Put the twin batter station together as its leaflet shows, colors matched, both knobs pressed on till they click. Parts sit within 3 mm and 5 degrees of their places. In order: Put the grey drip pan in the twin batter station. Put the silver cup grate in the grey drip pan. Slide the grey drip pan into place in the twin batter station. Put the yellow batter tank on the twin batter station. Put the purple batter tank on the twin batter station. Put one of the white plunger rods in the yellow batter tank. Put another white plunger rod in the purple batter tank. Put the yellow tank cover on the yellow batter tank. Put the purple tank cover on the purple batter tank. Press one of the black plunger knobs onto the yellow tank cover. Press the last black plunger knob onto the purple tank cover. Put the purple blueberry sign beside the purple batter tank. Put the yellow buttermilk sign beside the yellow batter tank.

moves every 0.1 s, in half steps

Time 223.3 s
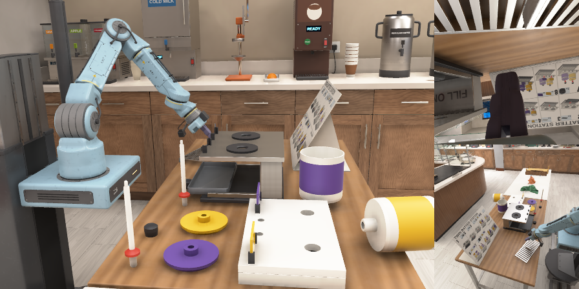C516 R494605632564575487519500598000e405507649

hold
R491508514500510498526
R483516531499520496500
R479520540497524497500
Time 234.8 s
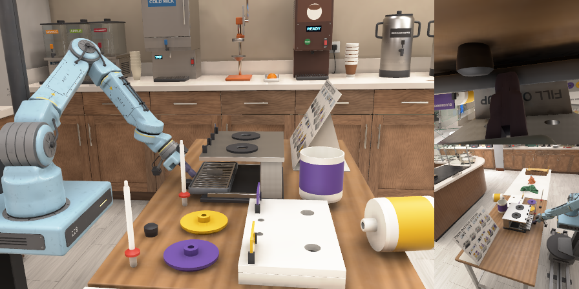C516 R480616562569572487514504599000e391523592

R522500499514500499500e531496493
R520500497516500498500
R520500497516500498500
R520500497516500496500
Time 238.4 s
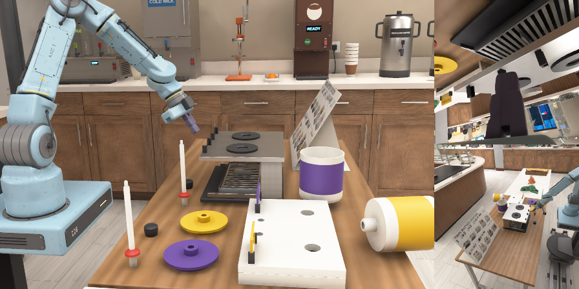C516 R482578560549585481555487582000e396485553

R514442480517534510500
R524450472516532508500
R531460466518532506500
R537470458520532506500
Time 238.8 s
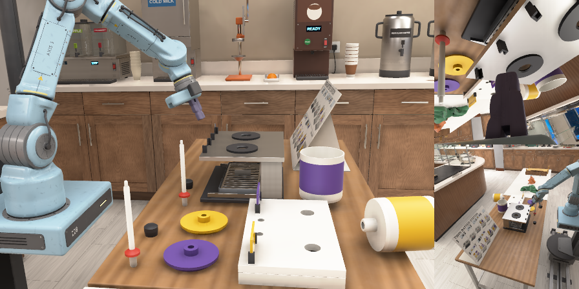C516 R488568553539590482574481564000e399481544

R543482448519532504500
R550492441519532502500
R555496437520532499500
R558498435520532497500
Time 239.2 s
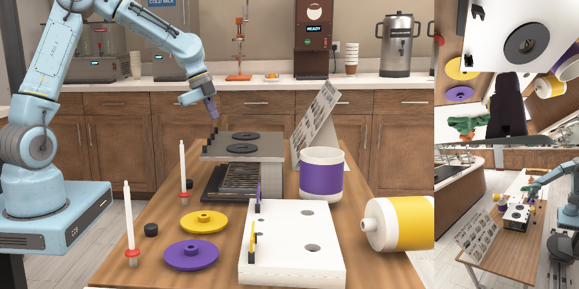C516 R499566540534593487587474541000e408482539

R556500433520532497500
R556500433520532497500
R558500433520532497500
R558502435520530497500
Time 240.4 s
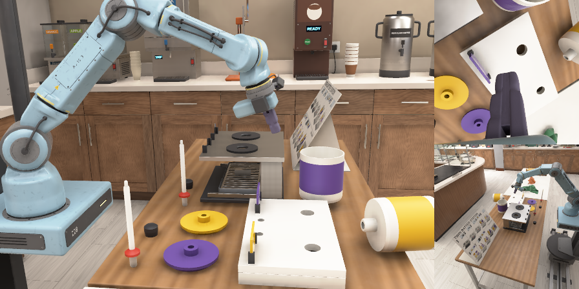C516 R537567497536593506586469459000e442496520

R554514435519532493500
R555520437516532490500
R553526440516532488500
R552534442513532487500
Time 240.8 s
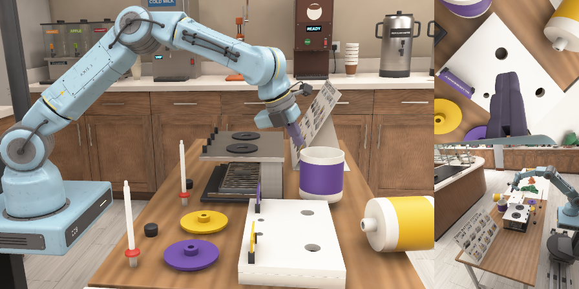C516 R548572483544589508571471436000e452504512

R550540443513534485500
R547544446510534483500
R545548448508532482500
R545552448508532482500
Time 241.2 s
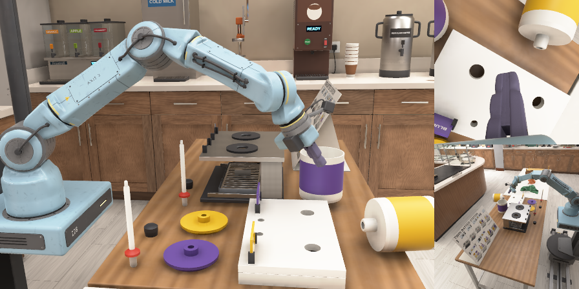C516 R559582472556583502549469418000e460514507

R545552448508532482500
R543552447508534482500
R541552449508532482500
R540550451506530482500
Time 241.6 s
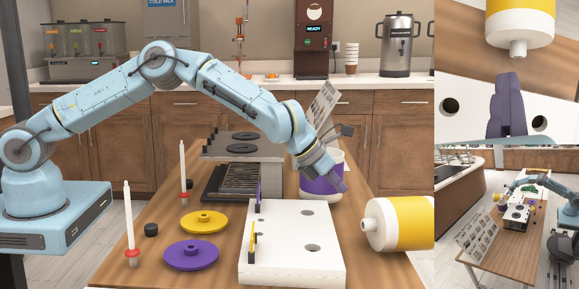C516 R568593460566575493524471407000e467525502

R535542459505526485500
R529534466503522489500
R519522477504516491500
R511514487502510493500
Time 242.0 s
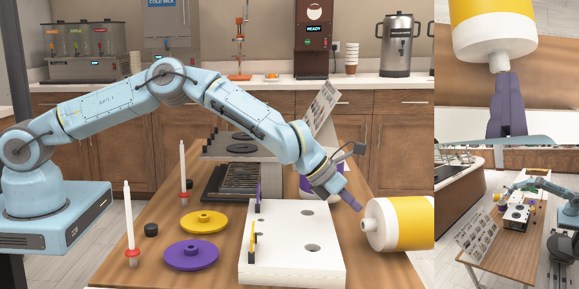C516 R574599453570570485507473404000e471535499

R505506495
hold
hold
R500498500
R500500500500500500540
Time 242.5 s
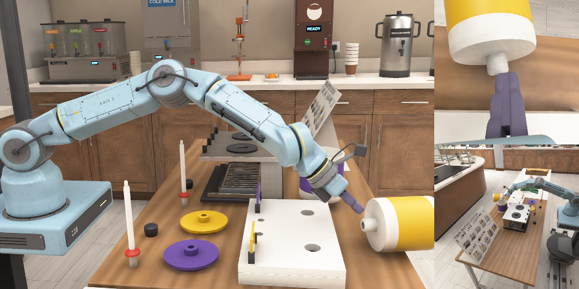C516 R574600453570570485506473404000e472536498

R500500500500500500540
R500500500500500500540
R500500500500500500539
hold
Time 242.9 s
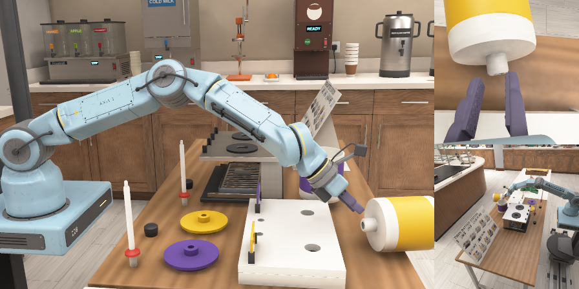C516 R574600453570570485506473404033e472536498

hold
hold
hold
R502502500
R510518491500500498500
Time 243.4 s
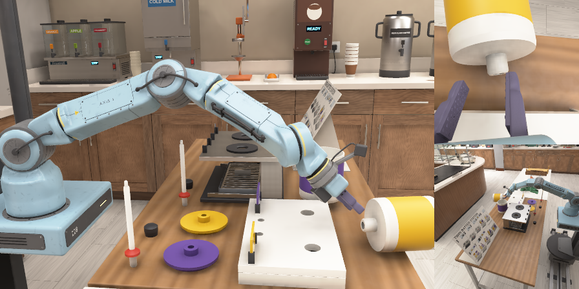C516 R574600453570570485506473404045e472536498

R521534483500498498500
R525536486500498498500
R525528494
R520520499
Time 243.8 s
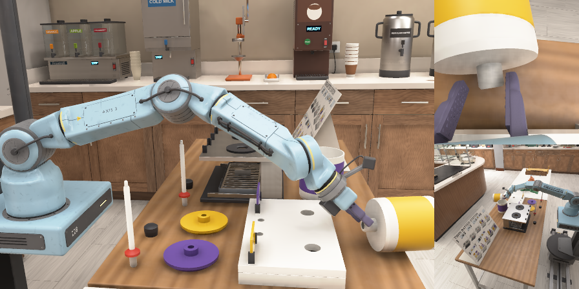C516 R579607450571569485507472404045e475546494

R514514499
R506506501
hold
hold
R500500500500500500460
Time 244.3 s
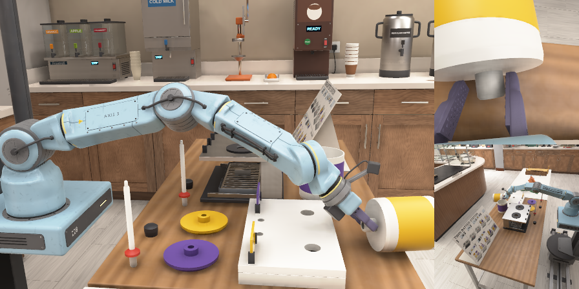C516 R581609450571569485507472404045e476549494

R500500500500500500460
R500500500500500500460
hold
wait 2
R500500500500500500461
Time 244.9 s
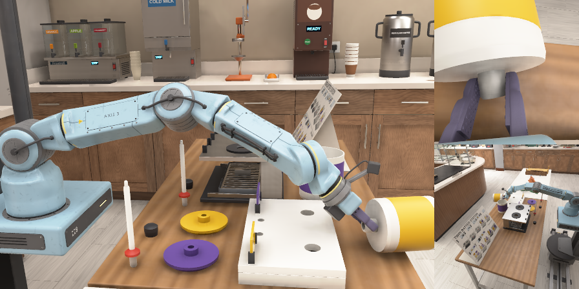C516 R581609450571569485507472404029e476549494

hold
hold
hold
hold
hold
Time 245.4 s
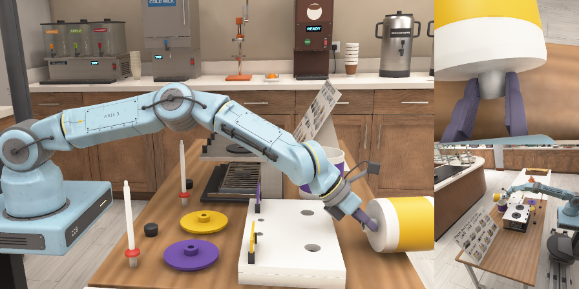C516 R581609450571569485507472404029e476549494

R483496498
R466494494
R455490492
R457488494
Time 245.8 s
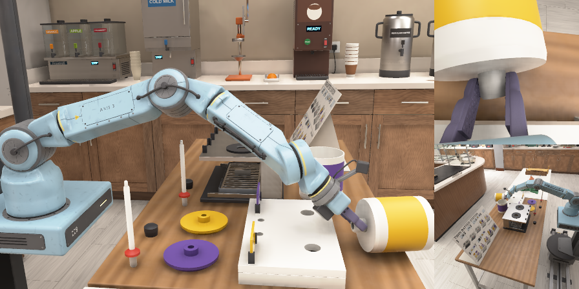C516 R574608449571569485507472404029e473541493

R468470495500496500500
R480450494500494500500
R488438493500492500500
R489440490500488500500
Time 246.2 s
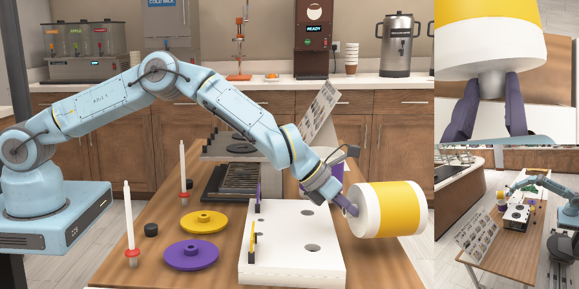C516 R570597448572569489512472405029e469530492

R484458485500478500500
R479478480502472500500
R476490477502468500500
R474492479501466498500
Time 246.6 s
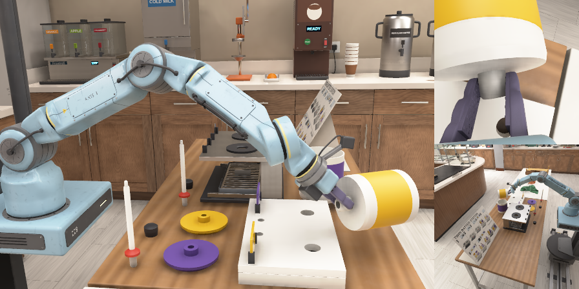C516 R565593443572569504532472410029e464525482

R474492477501466498500
R472494478500466500500
R473498480500468500500
R473498480502468500500
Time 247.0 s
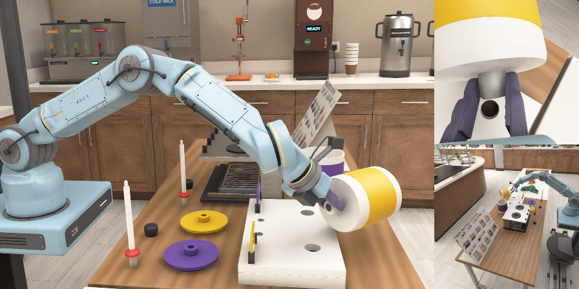C516 R559591439569569522554472420029e461525471

R473498480502466500500
R473498480501466498500
R471500482501466498500
R472502484502468500500
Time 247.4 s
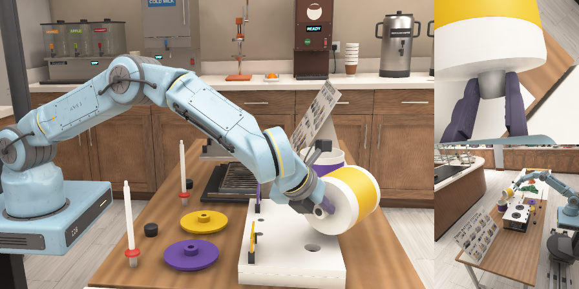C516 R552591435561569539572472437029e458529461

R472502484500468500500
R470502485500466500500
R468502485502466500500
R466504486502470500500
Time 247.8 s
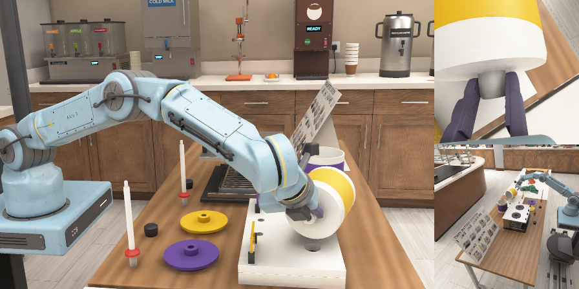C516 R545592431550569553585472456029e457535453

R461506485502474500500
R460508487502478500500
R467508491502484500500
R476504495500490500500
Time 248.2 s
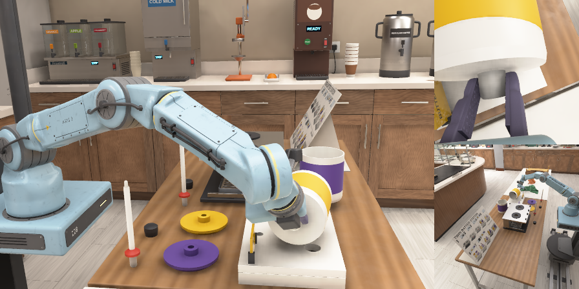C516 R537593429542569560591472469029e455538448

R487502499500494500500
hold
R500500500
hold
R500502500
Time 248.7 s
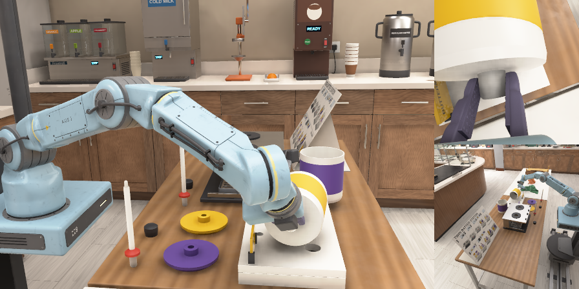C516 R536594429541569560591472471029e455538448

R500512500
R500522500
R500520500
R498514500
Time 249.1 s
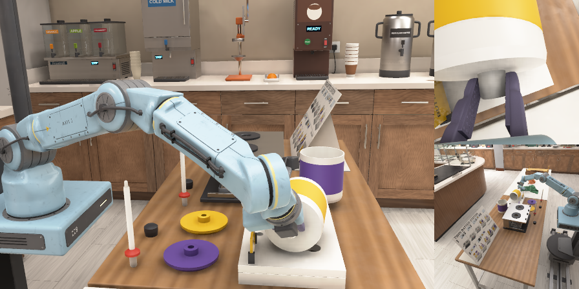C516 R537597429541569560591472471029e455540448

R498506500
R500502500
hold
hold
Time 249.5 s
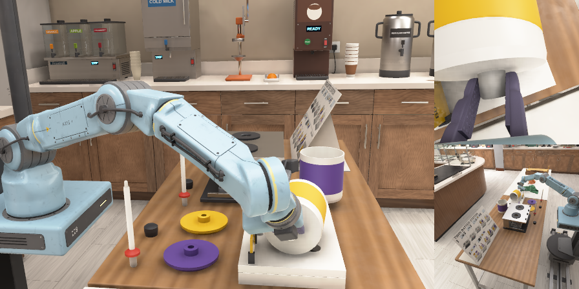C516 R536598429541569560591472471029e455540447

R500500500500500500517
hold
hold
hold
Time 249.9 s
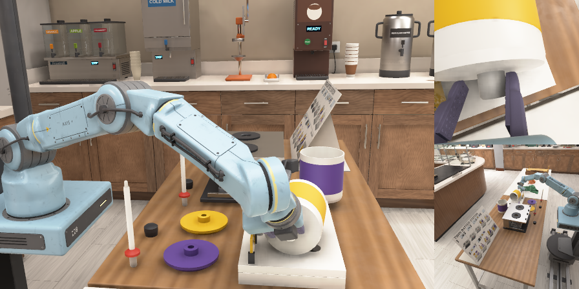C516 R536598429541569560591472471046e455540447

hold
R502500500
R498488490
R488470474
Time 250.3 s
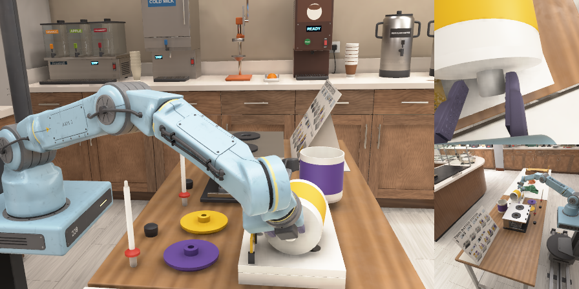C516 R536597427541569560591472471046e455540447

R475458471491500504500
R462462489478502511500
R454466507471502515500e491408556
R449468512469502518500e491410564
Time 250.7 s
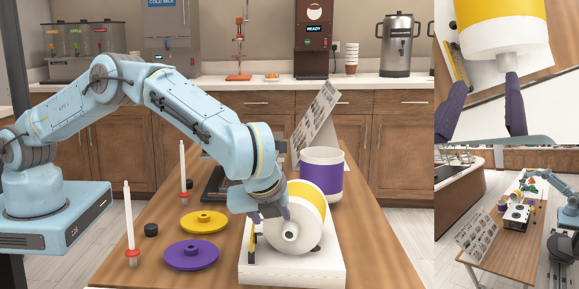C516 R528589425535580548593475474046e452527452

R456472515468502520500
R463474519467502518500
R473480525467500518500
R483486531468500520500
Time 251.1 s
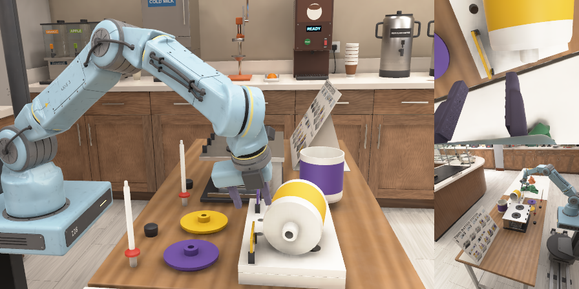C516 R521584429526592529595481477046e450512467

R495490540468502520500
R507494548467502518500
R514496550467502518500
R521500555468502520500
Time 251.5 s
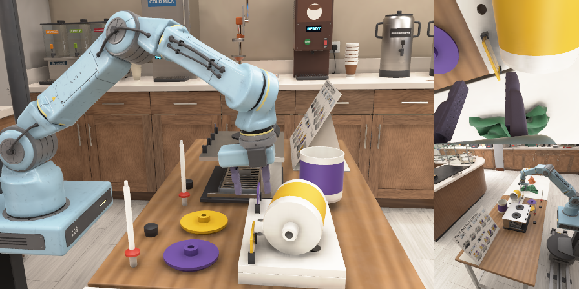C516 R522582440511599503597490480046e453508484

R524502558468500520500
R524502558467500518500
R521500555467502518500
R522500556468502520500
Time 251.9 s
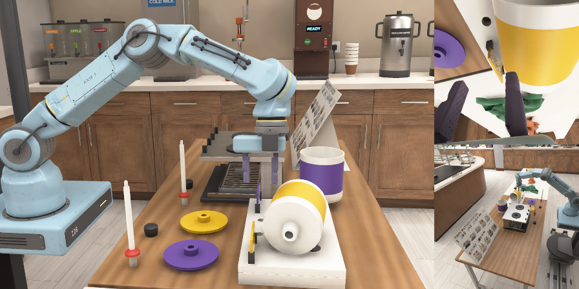C516 R527582452497598478598499480046e459512501

R524500556468502520500
R523500554467502518500
R522502550469502518500
R519508545469500518500
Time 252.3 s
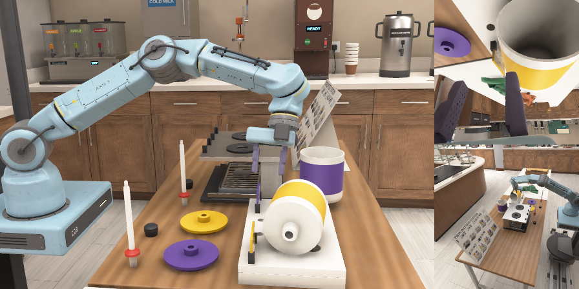C516 R532582464483588456597508478046e465523515

R515514537468500520500
R512518532468502520500
R510524524469502518500
R506528517469502518500
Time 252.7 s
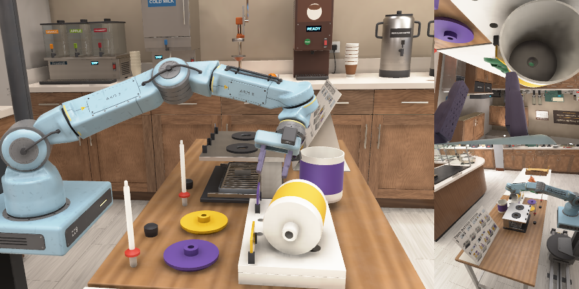C516 R534586471471572437595516474046e470537523

R505528511473502517500
R503528505479502513500
R500522500484500510500
R500516498489500507500
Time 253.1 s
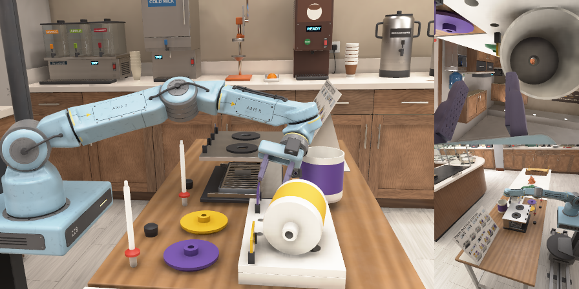C516 R535592472464559428593520471046e474550526

R500508500493500504500
R500502500
hold
hold
hold
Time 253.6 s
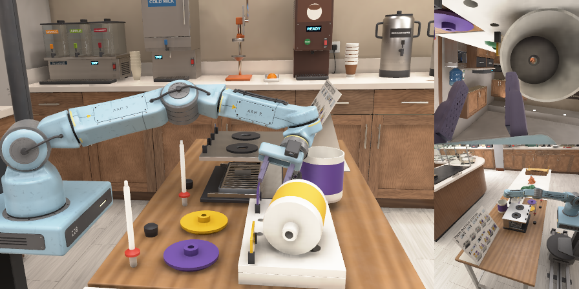C516 R535592472464557426593520470046e474552526

R492512483500500502480
R484522469
R483522465502500500500
R485518471
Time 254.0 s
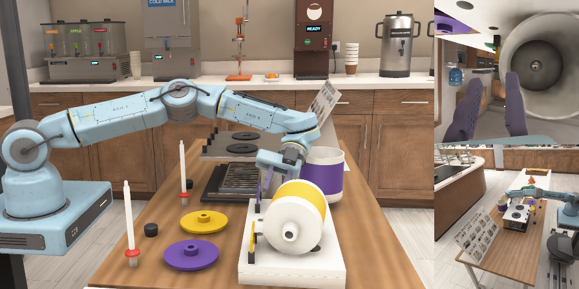C516 R532596467463557427593521470026e474551526

R487512479
R491508488
R495502495
hold
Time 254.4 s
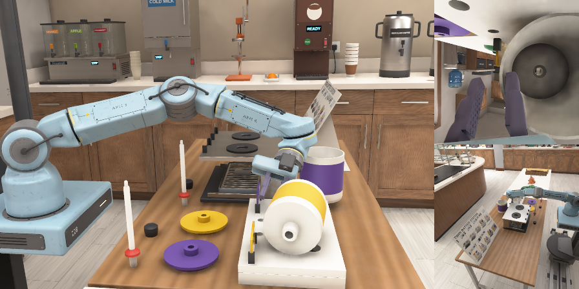C516 R530598463463558427593521470026e474549526

hold
hold
R502500500500500500474
hold
hold
